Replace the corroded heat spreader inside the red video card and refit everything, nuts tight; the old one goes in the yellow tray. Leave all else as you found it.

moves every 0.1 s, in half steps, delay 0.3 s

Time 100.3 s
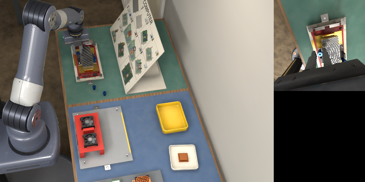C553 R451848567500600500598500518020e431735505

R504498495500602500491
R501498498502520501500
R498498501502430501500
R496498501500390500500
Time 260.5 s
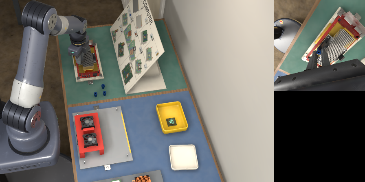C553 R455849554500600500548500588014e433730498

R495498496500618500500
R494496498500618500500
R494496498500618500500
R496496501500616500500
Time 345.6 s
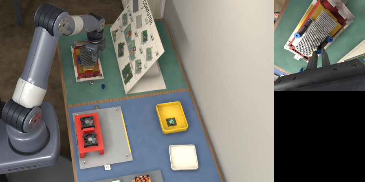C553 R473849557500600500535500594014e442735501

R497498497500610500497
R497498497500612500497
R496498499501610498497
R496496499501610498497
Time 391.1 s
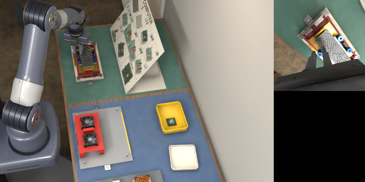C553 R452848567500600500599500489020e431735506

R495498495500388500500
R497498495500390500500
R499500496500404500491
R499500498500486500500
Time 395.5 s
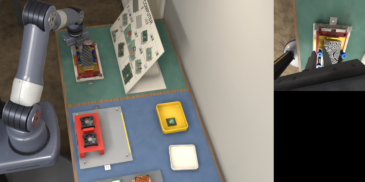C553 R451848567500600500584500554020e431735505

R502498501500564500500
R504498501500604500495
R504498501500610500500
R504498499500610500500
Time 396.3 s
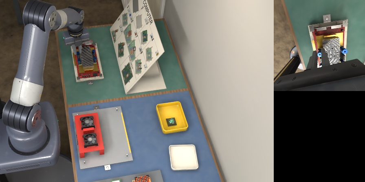C553 R451849567500600500597500525014e431735505

R504498495500602500500
R503498497501564498500
hold
R501498498500504500500
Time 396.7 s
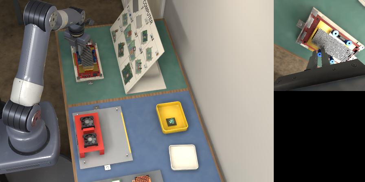C553 R452849567500600500584500445014e432735505

R501498498500500500506
R501498498500492500510
R498498499500456500507
R496498501500418500500
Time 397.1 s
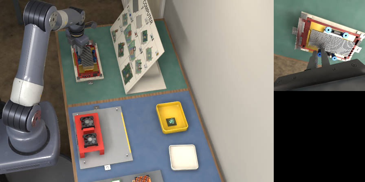C553 R452849567500600500572500430013e432735505

R496498501500400500500
R496500499500396500500
R494500498500394500500
R495498496500396500500
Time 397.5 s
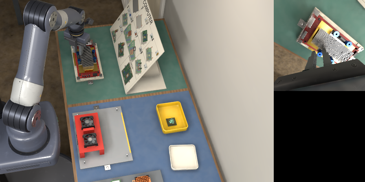C553 R452848567500600500594500466020e431735505

R497498497500396500500
R497498495500396500500
R497500495500396500500
R497498495500408500480
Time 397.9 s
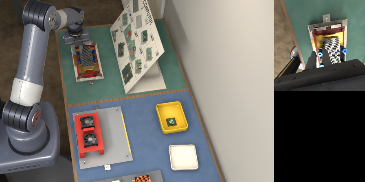C553 R451848567500600500590500543020e431735505

R499498498500468500500
R501498498500532500500
R502500501500560500500
R502500501500566500500
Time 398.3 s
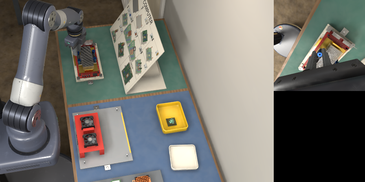C553 R450848566500600500543500590015e431735505

R502500501500566500500
R502500501500566500500
R502500499500568500500
R502500499500564500500
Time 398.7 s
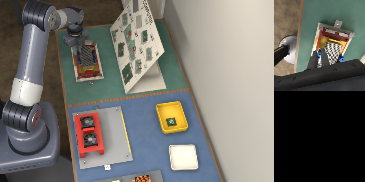C553 R451848567500600500577500564013e431735505

R502500499500548500500
R501498498500492500500
R499498498
hold
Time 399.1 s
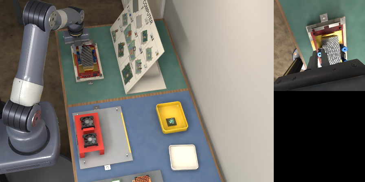C553 R451848567500600500596500527013e431735506

hold
hold
R501498498500514500500
R501500498502528501500
R501500498502534501500
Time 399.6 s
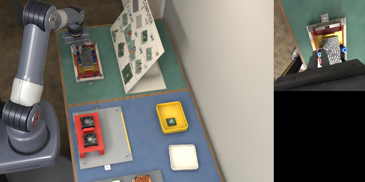C553 R451848567500600500596500530013e431735506

R501500498500534500500
R501500498500522500500
hold
R501500498500504500500
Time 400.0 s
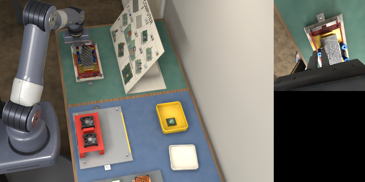C553 R451848567500600500599500514013e431735505

hold
R501500498500502500510
R501500498500502500509
hold
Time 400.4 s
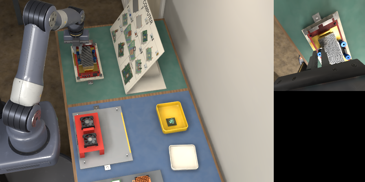C553 R452848567500600500600500505013e431735505

hold
hold
hold
R498486499
R499472498500500500538
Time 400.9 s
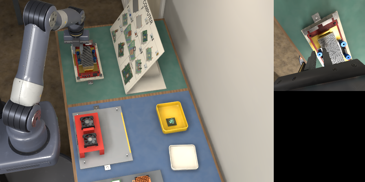C553 R452849567500600500600500504022e431735506

R501454490
R505444474
R512460439500498500500
R519488408500496500500
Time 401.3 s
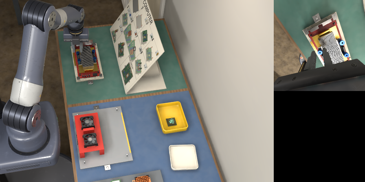C553 R451845567500600500600500504027e431734504

R521498392500494500500
R521500392500494500500
R521500392500496500500
R522498390498496499500
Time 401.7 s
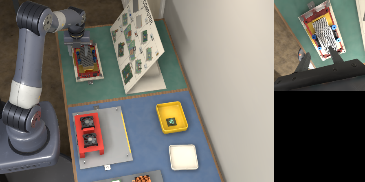C553 R454838555500600500600500506059e430727493

R522498390498494499500
R521500392500494500500
R522500390500496500500
R522498390498496499500
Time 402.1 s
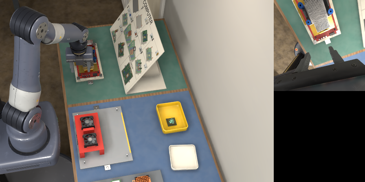C553 R459838528500600500599500510060e429720478

R523498392498494499500
R523500392
R523500392498496499500
R524498390498494499500
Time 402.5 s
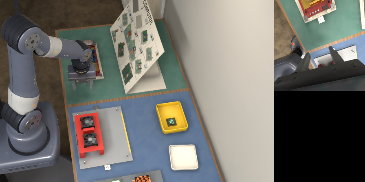C553 R463838504500600501599500514060e426716465

R524498390
R523500394499496498500
R521500402499494498500
R518500418498496499500
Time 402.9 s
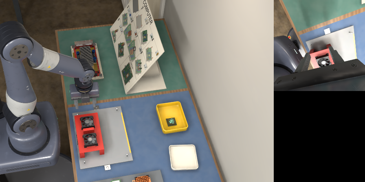C553 R468838481499600501598500518060e422715455

R514498442
R509498465498498499500
R507500483
R504500495
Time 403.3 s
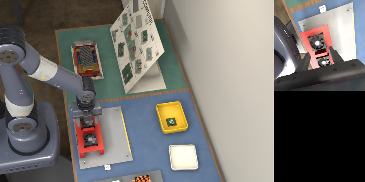C553 R471838461500600501598500520060e419714451

hold
hold
hold
hold
hold
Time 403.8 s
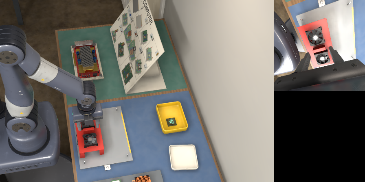C553 R472838458500600500598500521060e419714451

R502502501
hold
R500500500
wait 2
R500508500
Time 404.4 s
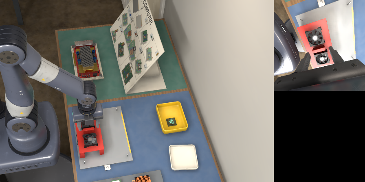C553 R473839458500600500598500521060e420714451

R498518499
R498526499
R499530498499502502500
R499526498
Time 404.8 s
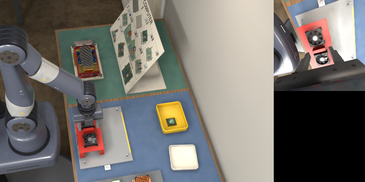C553 R473840458500600500598500521060e421714451

R500518500
R500508500
hold
hold
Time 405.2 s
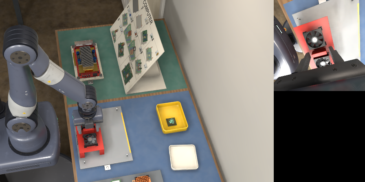C553 R472846458499600500598501520060e428715452

R500500500501500498470
hold
hold
hold
hold
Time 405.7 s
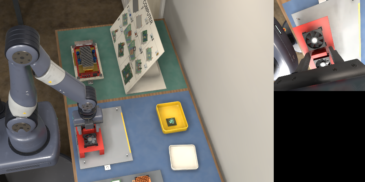C553 R472846458500600500598500520059e429715452

hold
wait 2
R501490498
R501476498
R500454500
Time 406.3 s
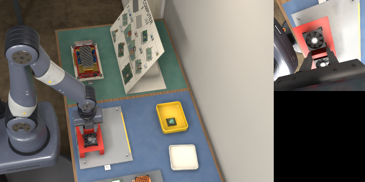C553 R472846458500600500598500520043e429715452

R499438504
R497438520
R495448542
R491470570
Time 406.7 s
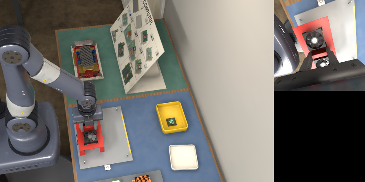C553 R472839458500600500598500520043e422715451

R490490591
R489498601
R490500603
R489500603
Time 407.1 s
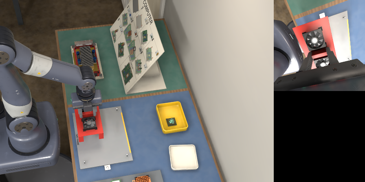C553 R471830470501600499598500520043e412714449

R489502601
R489502603
R489500603
R489500603
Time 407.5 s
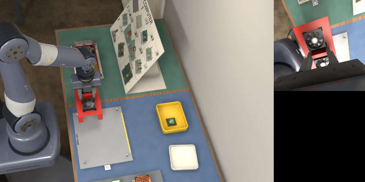C553 R469830493500600499598500520043e418714454

R489500601
R490500603
R490500605
R489500603
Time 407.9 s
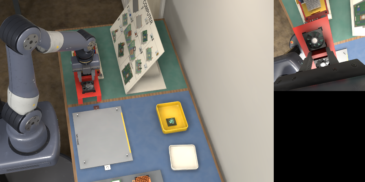C553 R466830515500600499598500520043e425716464

R489500601
R490500599
R488500596
R489500586
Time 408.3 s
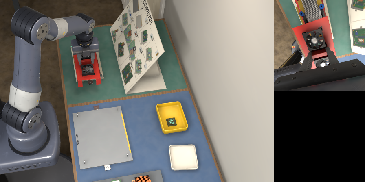C553 R465830535500600499598500520043e430720478

R492502568
R496510538
R498516514
R500510500
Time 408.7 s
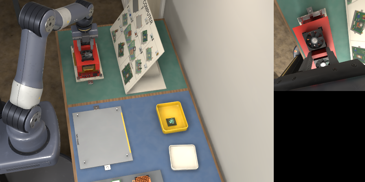C553 R462830558500600500598500520043e432726492

R501502498
hold
hold
hold
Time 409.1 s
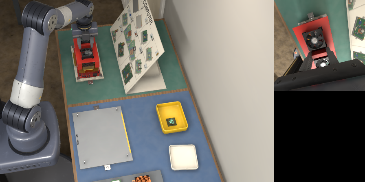C553 R462833562500600500598500520043e433729496

hold
hold
R499496496
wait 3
R498508499
R498520499
R501532498
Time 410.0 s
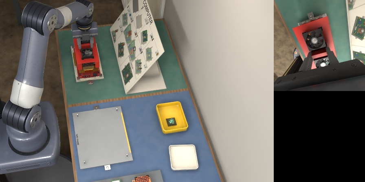C553 R462833562500600500598500520043e433729496

R501540498
R501534498
R499524498
R499510498
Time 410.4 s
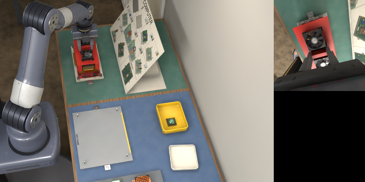C553 R462837562500600500598500520043e434731498

hold
R501498498
hold
hold
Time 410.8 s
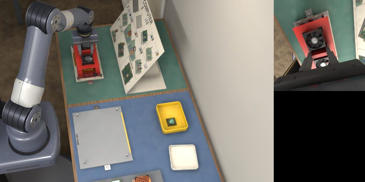C553 R462843562500600500598500520043e435733501

R499502498
R499506498
R499508498
R501508498
R501510498
R501516498
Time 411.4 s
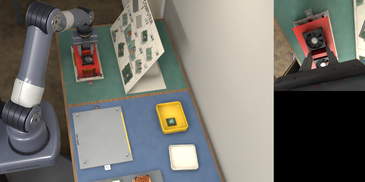C553 R462844562500600500598500520043e435733501

R501520498
R501522498
R499524498
hold
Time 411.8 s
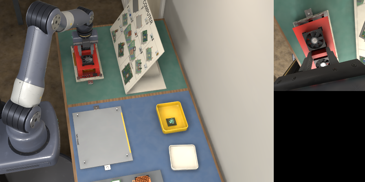C553 R462844562500600500598500520043e435733501

hold
R499526498
R501528498
R501530498
R499532498
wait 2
R499536498499500502500
R499538498
R498538499
R498542499
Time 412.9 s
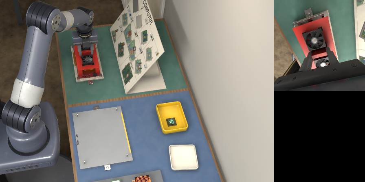C553 R462844562500600500598500520043e435733502

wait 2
R498536499
R498532499
R498526499
R498518499
R498512499
R498506499
R498500499
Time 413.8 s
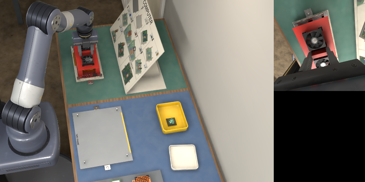C553 R462845562500600500598500520043e435734502

R498496499
hold
R498494499
hold
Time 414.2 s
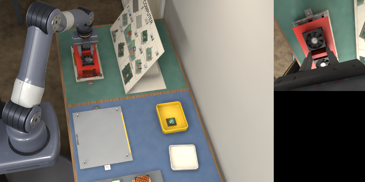C553 R462845562500600500598500520043e435733501

hold
R498496499
R498498499499500502517
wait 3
R501498498500500500520
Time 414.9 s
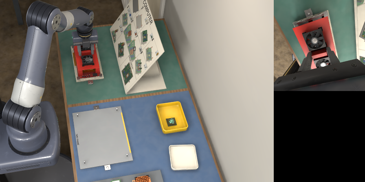C553 R462844562500600500598500520051e435733501

R501490498
R501480498
R501460498
R501440498
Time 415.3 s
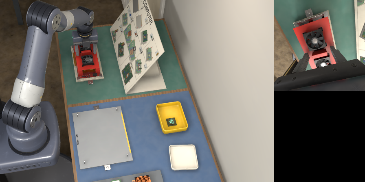C553 R462844562500600500598500520073e435733501

R499420498
R499412498
R501416498
R501430498
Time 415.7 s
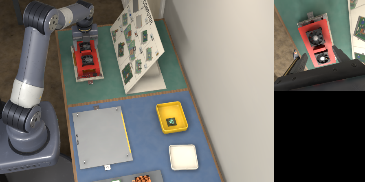C553 R462834562500600500598500520080e434730498

R501452498
R501472498
R501488498
hold
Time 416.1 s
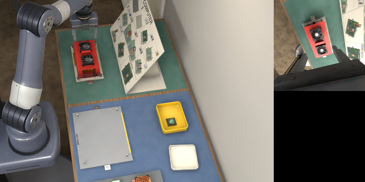C553 R462817562500600500598500520080e431726491

hold
hold
hold
hold
